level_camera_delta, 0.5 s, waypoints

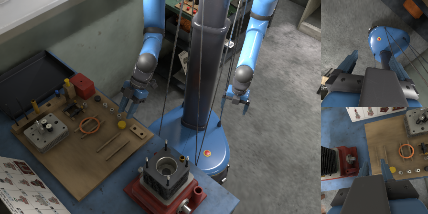R -118 1037 806, -38 82 -42, -73 1 68, 36. L 365 1195 963, 0 100 0, -94 0 35, 94. Base. Camera 2040, 2 78 63, 100 -2 0

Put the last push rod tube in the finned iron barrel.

R316520565500500501500 L500500500500500500500 B500500500
